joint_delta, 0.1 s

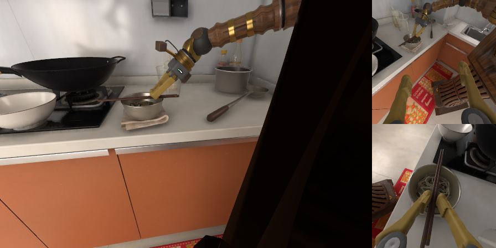R joints 82 81 81 94 127 40 -59, 496 -402 95, 46 54 -70, 75 -66 0, 13. L joints 139 -7 -3 92 -118 82 -109, 460 44 283, -25 -81 -53, -92 3 39, 100. Torso joints 387. Camera 141 -74 255, 50 -71 -50, -81 -58 1

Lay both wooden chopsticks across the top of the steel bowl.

R499499500498502500498514
